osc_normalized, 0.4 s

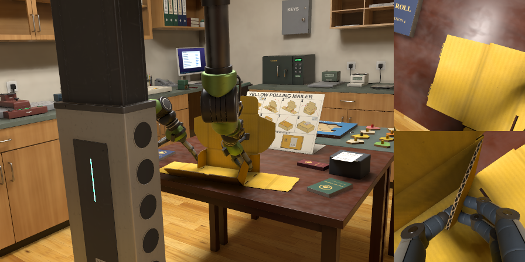R 523 -72 22, 41 -23 -88, -45 -89 2, 0, tips 0 -8 144, 12 13 147, -12 3 144. L 466 228 55, 26 27 -93, 28 -94 -19, 126, tips 0 100 129, 12 -103 128, -12 -102 129. Base. Camera -773 -715 501, 81 54 -21, 55 -84 -4

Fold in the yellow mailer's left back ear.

[-0.002, -0.001, 0.001, 0.000, 0.000, 0.000, 1.00, 0.000, 0.000, 0.000, 0.000, 0.000, 0.000, 0.000, 0.000, 0.000, 0.086, -0.343, -0.016, 0.047, -0.131, 0.299, -1.00, 0.000, 0.018, -0.014, 0.000, 0.000, 0.000, 0.000, 0.000, 0.000, 0.000, 0.000, 0.000]
